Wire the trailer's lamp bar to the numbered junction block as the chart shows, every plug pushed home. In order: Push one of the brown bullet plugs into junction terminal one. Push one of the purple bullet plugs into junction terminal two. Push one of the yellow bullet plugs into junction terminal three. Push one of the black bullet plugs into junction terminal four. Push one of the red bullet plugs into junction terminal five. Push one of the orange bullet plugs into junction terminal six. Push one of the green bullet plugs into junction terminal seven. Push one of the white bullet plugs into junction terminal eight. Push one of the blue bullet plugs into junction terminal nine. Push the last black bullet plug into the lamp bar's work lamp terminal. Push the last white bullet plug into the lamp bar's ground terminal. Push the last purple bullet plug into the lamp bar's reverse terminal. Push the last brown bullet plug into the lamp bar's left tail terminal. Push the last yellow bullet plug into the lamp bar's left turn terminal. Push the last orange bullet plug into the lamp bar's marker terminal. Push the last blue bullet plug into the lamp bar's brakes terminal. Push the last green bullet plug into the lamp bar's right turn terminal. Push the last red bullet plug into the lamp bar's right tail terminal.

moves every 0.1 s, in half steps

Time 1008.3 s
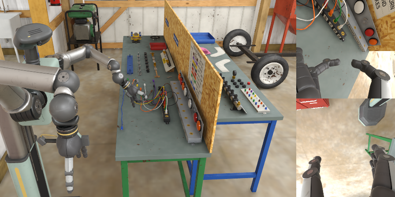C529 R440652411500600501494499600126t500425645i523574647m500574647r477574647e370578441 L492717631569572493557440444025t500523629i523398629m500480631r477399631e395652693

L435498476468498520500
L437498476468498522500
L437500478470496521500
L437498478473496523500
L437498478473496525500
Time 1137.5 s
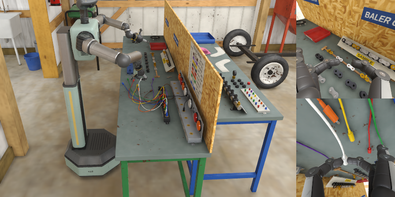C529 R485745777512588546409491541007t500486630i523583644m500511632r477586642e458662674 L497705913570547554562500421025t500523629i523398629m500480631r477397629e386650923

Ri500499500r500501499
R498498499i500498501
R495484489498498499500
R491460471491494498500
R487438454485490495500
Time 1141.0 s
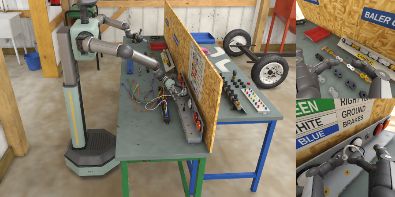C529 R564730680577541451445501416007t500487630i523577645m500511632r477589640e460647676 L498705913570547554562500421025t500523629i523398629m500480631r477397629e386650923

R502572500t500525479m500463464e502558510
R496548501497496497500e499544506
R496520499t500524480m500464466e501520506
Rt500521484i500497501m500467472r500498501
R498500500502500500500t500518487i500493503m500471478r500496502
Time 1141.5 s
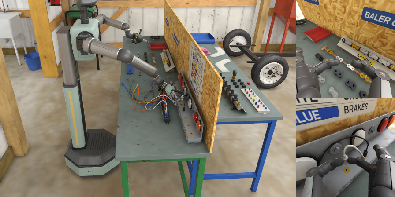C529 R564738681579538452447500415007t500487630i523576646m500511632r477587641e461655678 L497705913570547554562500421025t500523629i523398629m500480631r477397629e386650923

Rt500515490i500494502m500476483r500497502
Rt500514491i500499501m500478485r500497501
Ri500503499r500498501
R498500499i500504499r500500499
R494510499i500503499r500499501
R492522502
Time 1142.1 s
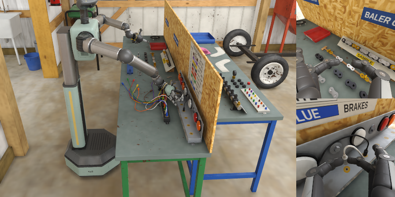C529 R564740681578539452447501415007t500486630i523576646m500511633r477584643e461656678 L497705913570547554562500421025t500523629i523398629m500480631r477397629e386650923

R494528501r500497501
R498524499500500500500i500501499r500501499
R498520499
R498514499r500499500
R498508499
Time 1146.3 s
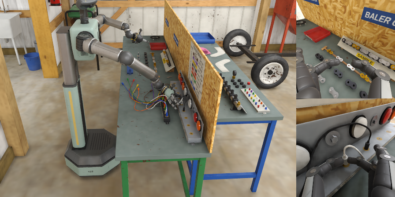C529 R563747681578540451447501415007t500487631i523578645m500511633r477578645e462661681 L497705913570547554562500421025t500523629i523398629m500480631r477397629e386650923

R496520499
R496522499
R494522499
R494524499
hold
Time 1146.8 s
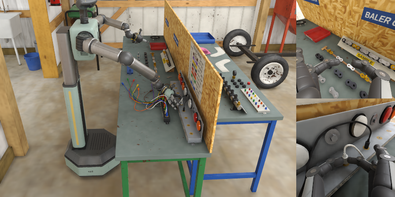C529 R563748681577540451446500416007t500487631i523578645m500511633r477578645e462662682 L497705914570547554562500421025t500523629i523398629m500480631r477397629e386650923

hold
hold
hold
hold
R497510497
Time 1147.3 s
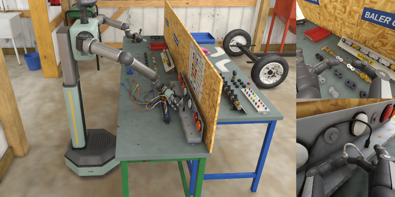C529 R563749681577541451446500416006t500487631i523578645m500511633r477578645e462662681 L497705913570547554562500421025t500523629i523398629m500480631r477397629e386650923

R497508497t500519485i500506497m500470474r500506497
R498504499t500506494i500514492m500489490r500514492
R498502499t500495498i500517490m500505497r500519489
R498500499t500494498i500519487m500507497r500516489
R498498499t500493499m500508499r500515489
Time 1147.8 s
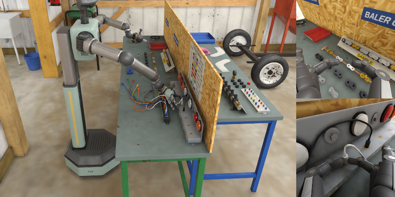C529 R563748681577541451447500415011t500484629i523595635m500513630r477595635e462661681 L498705913570547554562500421025t500523629i523398629m500480631r477397629e386650923

R499490496500498498500t500496500i500508494r500513488
R501480494503498503500r500511490
R503474493504500507500m500501501r500502498
R503472495504500507500m500499501r500499501
R500482498503500505500i500502498r500496503
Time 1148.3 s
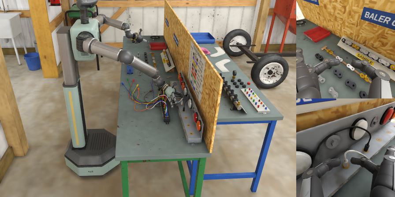C529 R564744680575546453447500415021t500480628i523601631m500519631r477606626e461657678 L497704913570547554562500421025t500523629i523398629m500480631r477397629e386650923

Rr500497503
hold
hold
Rr500499501
hold
Rt500503501i500502498m500496500
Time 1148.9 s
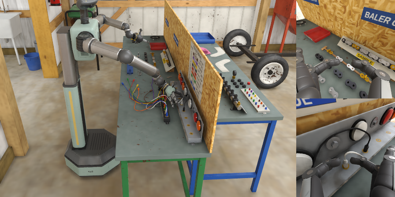C529 R564743680575547453447500415020t500480629i523601631m500518631r477603629e461657678 L497704913570547554562500421025t500523629i523398629m500480631r477397629e386650923

R500498498t500505501m500495500
R500500498t500505500m500495500
R500502498t500504500i500502498m500496500
Rt500499499m500499499
Rt500503497i500501499m500493496r500499501
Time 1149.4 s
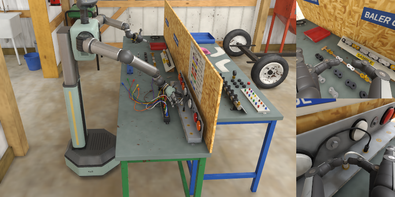C529 R564744680575547453447500415010t500485629i523600631m500512630r477603629e461657678 L497705913570547554562500421025t500523629i523398629m500480631r477397629e386650923

R498498499t500500499i500502498m500499500r500499500
R497500497m500499500
R498502499t500505498i500501499m500493497r500498501
Rt500500501i500503497m500501501r500503497
R498500500t500501500i500503497m500499500r500504496
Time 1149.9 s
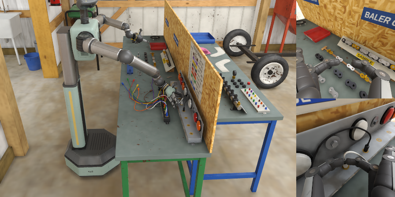C529 R564744680575547453447500415003t500487628i523599632m500508629r477598633e461657678 L497705913570547554562500421025t500523629i523398629m500480631r477397629e386650923

R498502499t500500501m500504502r500504497
R498506499i500503498r500504496
R495510497t500501501
R495514497i500504496r500503497
R495520495t500500502i500502498
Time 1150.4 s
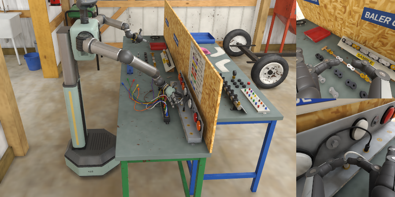C529 R564744681575547453447500415005t500488628i523602630m500511631r477602630e461658679 L497704914570547554562500421025t500523629i523398629m500480631r477397629e386650923

R494522493
R496518493
R496514493t500499503
R495510495t500498503
R495508495t500498504
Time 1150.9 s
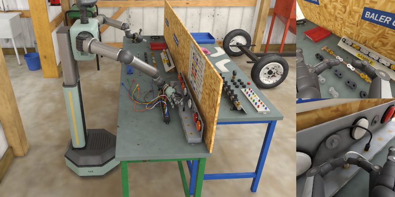C529 R564745681575547453447500415005t500489628i523602629m500511631r477603629e461658679 L497705914570547554562500421025t500523629i523398629m500480631r477397629e386650923

hold
Rt500497503
Rt500497503
hold
R497508495t500493503m500503500
R497506495t500488503m500507500
R499502496t500484503m500509500
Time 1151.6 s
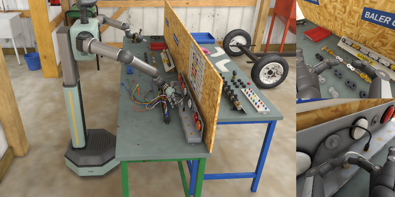C529 R564745680575547453447500415010t500486629i523602629m500514631r477603629e461658679 L497705913570547554562500421025t500523629i523398629m500480631r477397629e386650923

R500500498t500484502
Rt500495499m500505500
R496494499t500501498m500504500
Rt500504498
hold
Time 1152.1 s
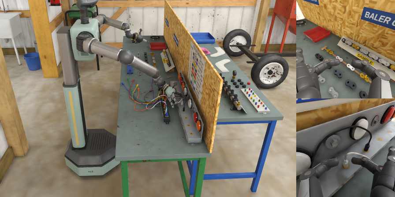C529 R564745680575547453447500415028t500476629i523602629m500521630r477603629e461658679 L497704913570547554562500421025t500523629i523398629m500480631r477397629e386650923

Rt500502500
hold
hold
R483474508
R467446516m500500501
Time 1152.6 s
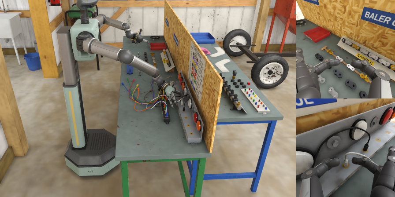C529 R562741682575547453447500415026t500478629i523602629m500522630r477603629e461656678 L498705913570547554562500421025t500523629i523398629m500480631r477397629e386650923

R451428526504500499500
R444428532506500501500m500499500
R458414522518500500500
R480406509531500499500
R489408505538500495500m500499500
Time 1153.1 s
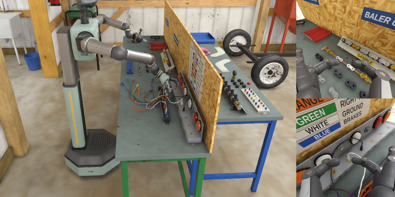C529 R552718688576553462448515416026t500478629i523602629m500521631r477603629e452645664 L497705913570547554562500421025t500523629i523398629m500480631r477397629e386650923

R490424511537498491500
R489436523537496489500
R482452539535494490500
R477470553535490492500
R474484566536488496500
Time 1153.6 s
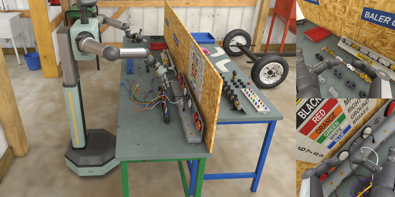C529 R548705698582556485455546424025t500478629i523602629m500521631r477603629e441642653 L497705913570547554562500421025t500523629i523398629m500480631r477397629e386650923

R470494575537488500500
R468498583535486502500
R466500590532488507500
R463498597531490511500e516494515
R462498601530490515500
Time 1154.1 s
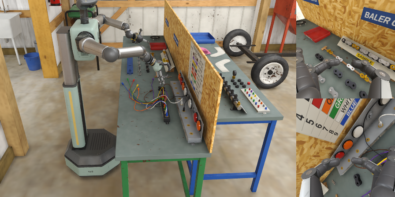C529 R540705723578561512458566437025t500478629i523602629m500521631r477603629e440643652 L497704913570547554562500421025t500523629i523398629m500480631r477397629e386650923

R464496601531492517500
R464498601529494520500
R462498601528494522500
R462498599528494524500
R465498597526496525500e536496541
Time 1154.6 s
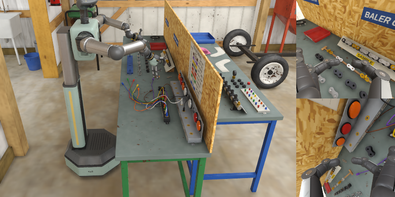C529 R530705752563569534447571453025t500478629i523602629m500521631r477603629e448643660 L497705913570547554562500421025t500523629i523398629m500480631r477397629e386650923

R464498599527500527500e540492548
R465498597523502527500e539498552
R465498597523502529500
R465498597521504530500
R466496592519506530500
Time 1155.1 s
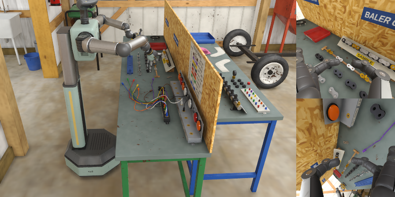C529 R520705779544575548428562470025t500478629i523602629m500521631r477603629e459643674 L497705913570547554562500421025t500523629i523398629m500480631r477397629e386651923

R467498588518506531500
R468504583516506533500
R471512577514508534500
R477526561510514533500
R483540543503516532500
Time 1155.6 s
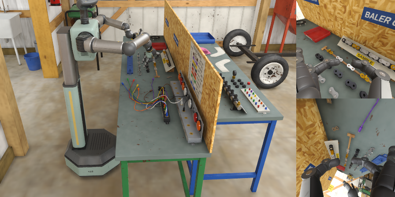C529 R513709800525580554409539484025t500478629i523602629m500521631r477603629e467647690 L497705913570547554562500421025t500523629i523398629m500480631r477397629e386650923

R490544527499518531500e515512554
R493546514495520530500
R496548507495522530500
R495552503495524530500
R498552500494524528500
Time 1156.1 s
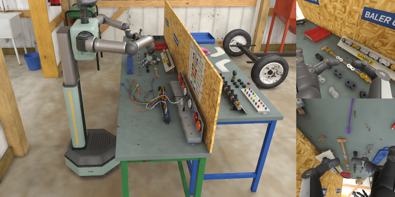C529 R512723804510587548401510502025t500478629i523602629m500521631r477603629e470651703 L497705913570547554562500421025t500523629i523398629m500480631r477397629e386650923

R498556500496524528500
R498568499500524527500
R497572497503522522500
R497568497503516514500
R497554497503506505500
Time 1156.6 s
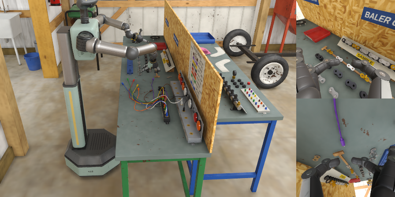C529 R512742804501588547403490520025t500478629i523602629m500521631r477603629e470662710 L498705913570547554562500421025t500523629i523398629m500480631r477397629e386650923

R497530497
hold
R500498498
hold
R498502499
R499520502500494500500
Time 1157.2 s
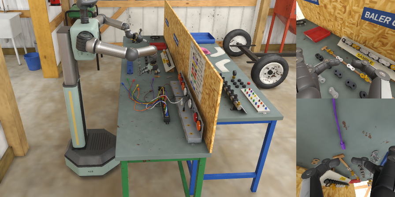C529 R512745804501588548402490519025t500478629i523602629m500521631r477603629e469664710 L497705913570547554562500421025t500523629i523398629m500480631r477397629e386650923

R499540506500486500500
R499550506500484500500
R499552504500486500500
R498542500
R498530499
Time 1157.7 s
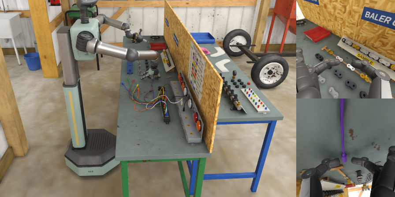C529 R512758806495588547401490509025t500478629i523602629m500521631r477603629e468669718 L498705914570547554562500421025t500523629i523398629m500480631r477397629e386650923

R497516497
hold
hold
hold
R498500499t500503500m500496500
R498502499t500504500m500495500
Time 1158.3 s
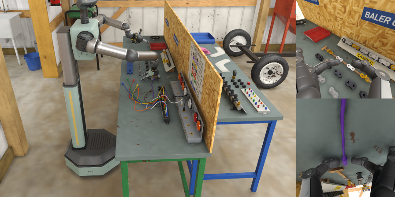C529 R512759806496588547401490509022t500479629i523602629m500519631r477603629e468670718 L497705913570547554562500421025t500523629i523398629m500480631r477397629e386650923

R498502500m500495500
R496504501t500503501m500495500
Rt500503501m500495500
R496502499m500495500
Rt500503501m500495500
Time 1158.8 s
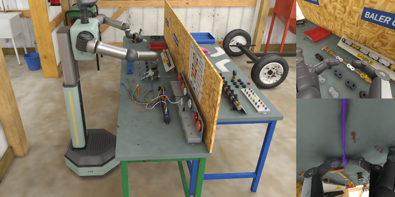C529 R512759806496588547401491509011t500483629i523602629m500512631r477603629e468670719 L497705913570547554562500421025t500523629i523398629m500480631r477397629e386650923

Rt500503501m500495500
R494500499t500503498m500493496r500499501
R496494499t500511493i500495504m500480485r500496504
R496486499t500519486i500494505m500470473r500494505
R498476499t500517488i500494505m500473478r500494505
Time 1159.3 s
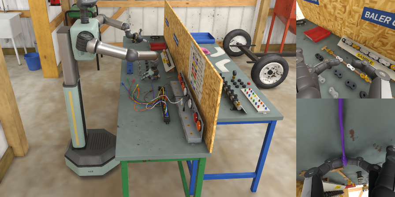C529 R512758806496588547401490509008t500485628i523598633m500510630r477598633e468670719 L498705913570547554562500421025t500523629i523398629m500480631r477397629e386650923

R498466499t500516490i500494505m500475482r500494505
R498458499t500512493i500494505m500480487r500494505
R498452499t500511493i500493505m500482488r500493505
R498450499i500493504r500493505
R498468499i500494504
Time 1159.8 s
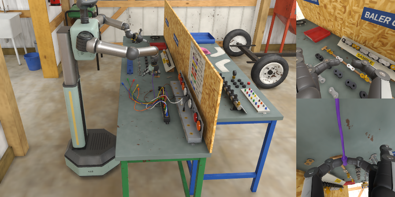C529 R512746806496588547401490509007t500485629i523588640m500510631r477590640e469664716 L497705913570547554562500421025t500523629i523398629m500480631r477397629e386650923

Ri500494504r500497502
Ri500494504r500499500
Ri500497501
Ri500500499r500499500
Ri500500499r500495502
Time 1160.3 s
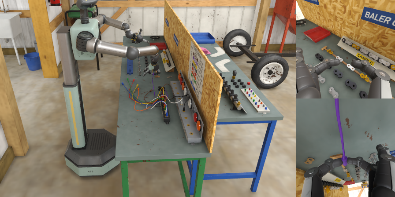C529 R512746806496588547401490509007t500485629i523583643m500510631r477587641e470664716 L497705913570547554562500421025t500523629i523398629m500480631r477397629e386650923

Ri500497501r500494503
R498488492500498498500i500494503r500494503
R501462479497494495500r500494503
R504438466495488487500
R503424458495482479500
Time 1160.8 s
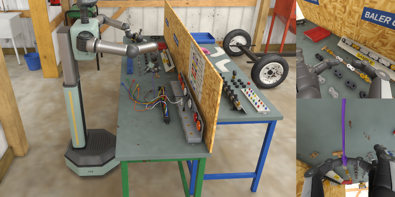C529 R513737801499589545400497503007t500485629i523578645m500510631r477578645e470659712 L498705913570547554562500421025t500523629i523398629m500480631r477397629e386650923

R502422454498478474500e499448443
R502428456499478471500e497452443
R504438458501478471500e493464442
R503446460503480470500e488472439
R504450458503480469500t500512493m500481487
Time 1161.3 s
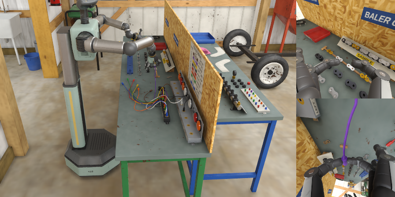C529 R514720790515587546405525484007t500485629i523578645m500510631r477578645e468648694 L498704913570547554561500421025t500523629i523398629m500480631r477397629e386650923

R505452454502482467500t500511493m500482488
R505456443500484467500
R509458432499486467500
R512460421494490466500
R514468412490492465500
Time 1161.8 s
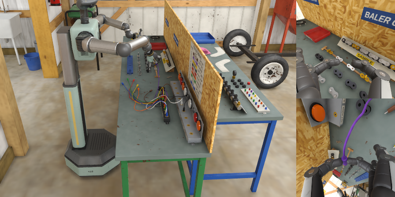C529 R518708773536580547421553471007t500485629i523578645m500510631r477578645e459643674 L497705913570547554562500421025t500523629i523398629m500480631r477397629e386650923

R515476408486494466500
R516484404484496467500
R518490401482498469500
R520496401479502470500e458498452
R522498402477502471500e459496458
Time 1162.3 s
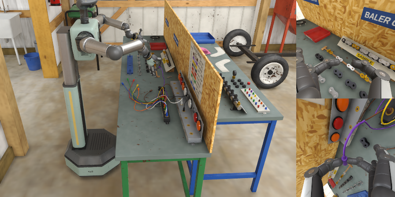C529 R524705746559573534440568458007t500485629i523578645m500510631r477578645e446642657 L497704913570547554562500421025t500523629i523398629m500480631r477397629e386650923

R525498406475504473500
R528500409474506475500t500512493m500481487
R533500412470506478500t500511493m500482488
R537500419468506479500
R544500426469506481500
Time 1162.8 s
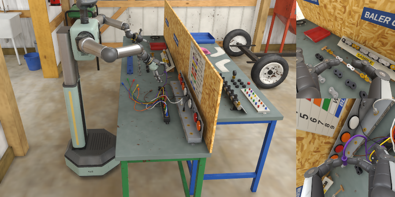C529 R534706722576564512453567442007t500485629i523578645m500510631r477578645e438643650 L497704913570547554562500421025t500523629i523398629m500480631r477397629e386650923

R548500435467506483500t500513491m500479485
R555498444466508485500t500511493m500482488
R561500455466508487500t500513491m500479485
R565502462465508490500t500512492m500480486r500499500e545494543
R564508468463508492500t500515491m500476483e551496552
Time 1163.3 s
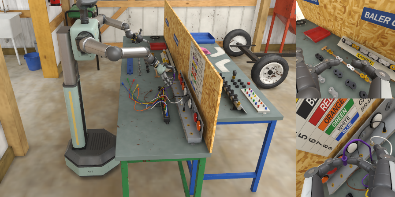C529 R551706708582555488455550426007t500485629i523578645m500510631r477577645e445643656 L498704913570547554562500421025t500523629i523398629m500480631r477397629e386650923

R558518474464508496500t500518489m500473479e556502557
R546532479464510502500t500520487m500470475r500501500
R534540486465510506500t500522484m500467471
R523548493465508508500t500524482m500465467
R513558495465506510500m500465466
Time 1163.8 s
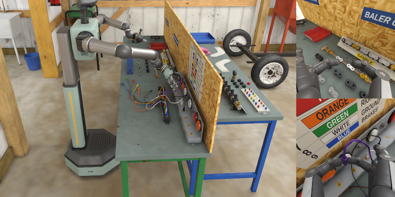C529 R562717703578551464448521417007t500485629i523578645m500510632r477578645e458646673 L498705913570547554562500421025t500523629i523398629m500480631r477397629e386650923

R507566496465504510500t500522484i500499500m500466470r500498500
R501576498465500506500t500520486i500496501m500470475r500496501
R498576500472498503500t500517489i500495502m500474480r500495502
R498568499484498500500t500513492i500497501m500478485
R498548499i500501500r500500501
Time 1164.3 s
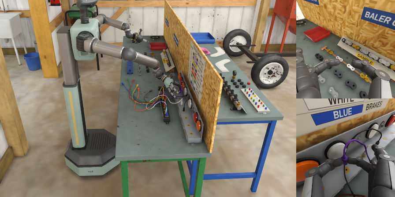C529 R563737703576544452447499415007t500485630i523573647m500510632r477573647e465656688 L498705913570547554562500421025t500523629i523398629m500480631r477397629e386650923

R497522497r500502499
Ri500503499r500503499
R498498499500500500500
hold
hold
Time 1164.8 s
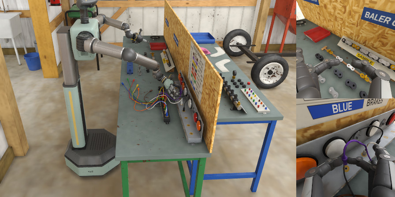C529 R563739703576544452447498415007t500485630i523576646m500510632r477577646e466658690 L497705913570547554562500421025t500523629i523398629m500480631r477397629e386650923

R498498499
R495504497500500498500
R493516497497500495500
R493528497497500495500
R495528495497500497500
R495520495
